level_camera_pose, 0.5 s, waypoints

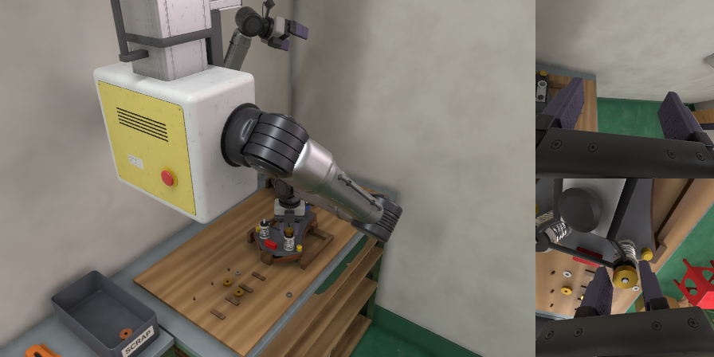R 61 821 1065, 0 100 0, 100 0 -5, 36. L 85 281 1381, 84 39 39, 54 -49 -68, 94. Base. Camera 972, -1 51 86, 100 1 0
R515705516500600500600500495036 L521570595584539539554451432094 B500500500

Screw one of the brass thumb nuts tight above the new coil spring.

R515705516500600500548500588036
